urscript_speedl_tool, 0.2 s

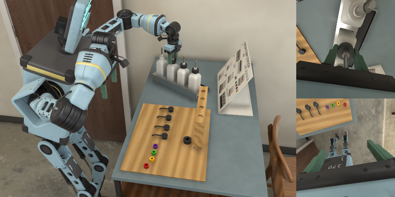R -185 739 1071, 0 100 0, -23 0 -97, 110. L 115 984 1693, 1 100 0, 65 -1 76, 40. Base. Camera 1172, -2 60 80, 100 4 0

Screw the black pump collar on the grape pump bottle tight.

speedl(in_tool([0.000, 0.000, 0.000, 0.00, 0.00, 0.00]), a=5) # right
rq_move(0) # right
speedl(in_tool([0.000, 0.000, 0.000, 0.00, -0.01, 1.65]), a=5) # left
rq_move(183) # left
set_base([0.000, 0.000, 0.00])
